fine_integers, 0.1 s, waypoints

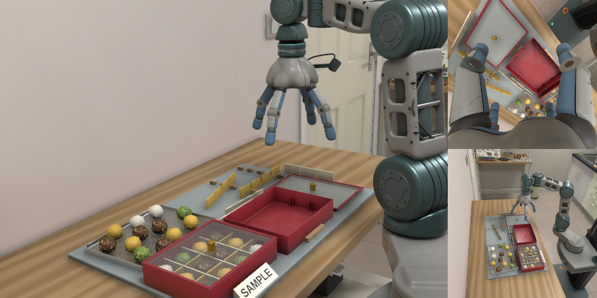R 448 -240 221, 0 0 -100, 0 100 0, 160, tips 0 -93 158, 93 0 158, 0 93 158, -93 0 158. Base. Camera -88 697 520, 59 -75 -30, -80 -60 -5
44788,-24014,22053,1,-31413,-1,16040,0,-9329,15755,9312,0,15762,0,9313,15762,-9313,0,15762,0,0,0

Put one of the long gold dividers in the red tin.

45308,-24437,21646,-1232,-31389,0,16040,0,-8929,15755,8912,0,15762,0,8913,15762,-8913,0,15762,-4,0,4
